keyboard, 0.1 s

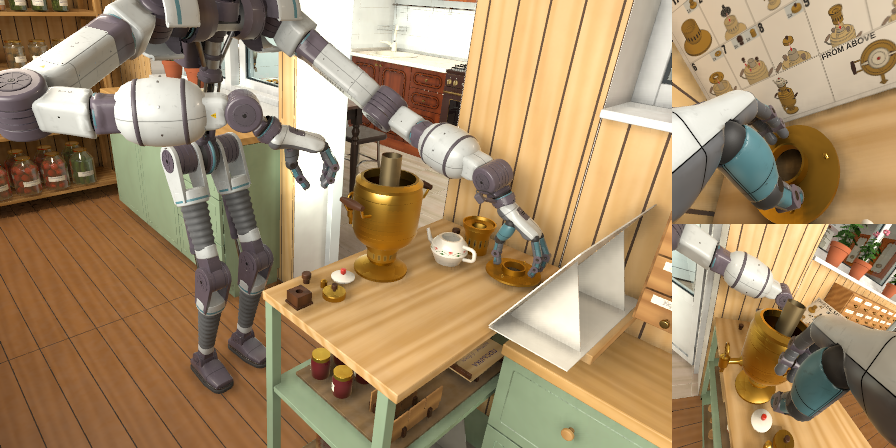R -31 438 1157, 22 96 18, 97 -24 8, 25, tips 22 35 154, 33 81 155, 9 81 155. L 533 673 1202, -4 100 -5, -84 0 54, 76, tips 21 -11 153, 34 -107 154, 9 -108 154. Base. Camera 708, 2 43 90, 100 -5 0

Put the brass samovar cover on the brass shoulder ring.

L> d1 f1 s1 z2 thumb 0 1 0
